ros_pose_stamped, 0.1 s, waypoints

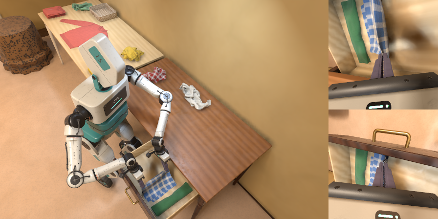R 470 -220 714, 35 -7 -94, -87 35 -35, 3. L 542 -38 714, 34 -9 -94, -87 35 -35, 3. Base. Camera 823 -616 2118, -31 56 -77, 85 52 3
right_pose: {position: {x: 0.4700, y: -0.2203, z: 0.7142}, orientation: {x: -0.553, y: 0.813, z: -0.129, w: 0.126}}
right_gripper: {position: 0.0033}
left_pose: {position: {x: 0.5422, y: -0.0375, z: 0.7143}, orientation: {x: -0.552, y: 0.814, z: -0.135, w: 0.116}}
left_gripper: {position: 0.0032}
base: {forward: 0.0000, left: 0.0000, turn_left: 0.000}

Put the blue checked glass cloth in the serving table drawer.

right_pose: {position: {x: 0.4480, y: -0.2119, z: 0.6894}, orientation: {x: -0.554, y: 0.809, z: -0.133, w: 0.143}}
right_gripper: {position: 0.0055}
left_pose: {position: {x: 0.5211, y: -0.0285, z: 0.6902}, orientation: {x: -0.547, y: 0.815, z: -0.159, w: 0.107}}
left_gripper: {position: 0.0000}
